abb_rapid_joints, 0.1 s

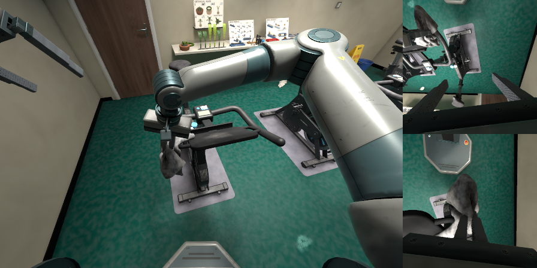R joints 102 7 -96 114 91 -72 113, 454 125 1082, 7 19 -98, 8 98 20, 11. L joints 99 71 -54 120 -81 104 -116, 509 398 1324, 45 -12 -89, -18 96 -22, 128. Torso joints 785. Base. Head 0 47. Camera 135 3 1510, 68 0 -73, 0 -100 0
T_ROB_R: MoveAbsJ [101.5,6.7,-96.0,114.0,91.1,-71.7,112.8], vmax, fine, tool0;
T_ROB_R: g_MoveTo 10.5;
T_ROB_L: MoveAbsJ [99.1,71.3,-53.8,119.7,-80.7,104.3,-116.2], vmax, fine, tool0;
T_ROB_L: g_MoveTo 128.0;
Set_torso [785.5];
Set_base [0.0,0.0,0.0];
Set_head [0.0,47.0];

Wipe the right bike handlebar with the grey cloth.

T_ROB_R: MoveAbsJ [98.8,5.5,-98.3,107.2,87.0,-70.2,106.4], vmax, fine, tool0;
T_ROB_R: g_MoveTo 5.6;
T_ROB_L: MoveAbsJ [99.2,71.3,-53.8,119.8,-80.6,104.3,-116.2], vmax, fine, tool0;
